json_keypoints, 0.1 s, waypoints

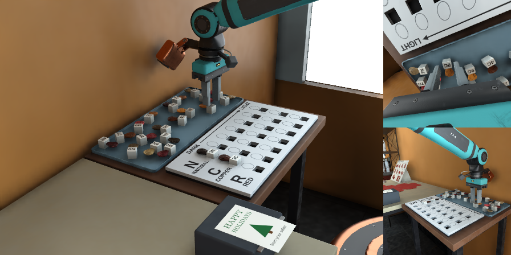R 632 -196 47, 0 0 -100, 46 89 0, 33. Base. Camera 408 996 589, 21 -86 -46, -98 -22 -3
{"arm": {"points": [632.0, -195.9, 167.1, 620.2, -219.4, 47.1, 644.4, -172.3, 47.2]}, "base": [0.0, 0.0, 0.000]}

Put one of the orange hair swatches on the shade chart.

{"arm": {"points": [631.8, -196.3, 147.5, 620.0, -219.6, 27.4, 644.3, -172.6, 27.5]}}
